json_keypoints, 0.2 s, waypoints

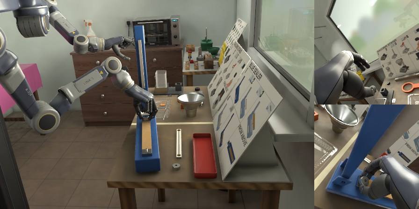R 495 55 83, -1 0 -100, 99 -17 -1, 20, tips 15 29 125, 24 65 126, 6 65 125, -9 40 66, -21 39 60. L 452 380 273, 68 18 -71, -68 -18 -71, 48, tips 15 -15 124, 24 -78 125, 6 -79 125, -10 -40 66, -21 -39 59. Base. Camera 511 -1008 554, 3 93 -37, 100 -6 -7
{"right": {"points": [495.8, 55.0, 203.3, 474.9, 58.0, 83.4, 514.6, 51.0, 83.1], "thumb": [15.0, 29.4, 124.6], "index": [23.8, 64.6, 125.6], "middle": [6.4, 64.7, 125.3], "ring": [-9.5, 39.7, 66.1], "little": [-21.3, 38.8, 59.8]}, "left": {"points": [370.1, 358.1, 357.5, 429.0, 373.4, 248.7, 475.5, 385.7, 296.8], "thumb": [15.1, -15.2, 124.1], "index": [23.6, -77.9, 125.2], "middle": [5.8, -78.6, 125.0], "ring": [-10.1, -40.4, 65.9], "little": [-21.0, -39.2, 59.1]}, "base": [0.0, 0.0, 0.000]}

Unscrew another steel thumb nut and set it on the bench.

{"right": {"points": [495.3, 54.1, 203.7, 482.9, 50.5, 83.8, 506.3, 57.1, 83.6], "thumb": [15.9, 42.5, 121.6], "index": [23.1, 59.5, 123.8], "middle": [6.5, 62.9, 123.8], "ring": [-9.5, 39.7, 63.1], "little": [-20.3, 38.8, 56.8]}, "left": {"points": [369.8, 357.3, 357.8, 428.8, 372.8, 249.0, 475.3, 385.0, 297.3], "thumb": [15.2, -15.0, 124.2], "index": [23.6, -78.1, 125.2], "middle": [5.8, -78.8, 125.0], "ring": [-10.2, -40.7, 66.1], "little": [-21.4, -39.1, 59.0]}, "base": [-0.2, -0.2, 0.000]}
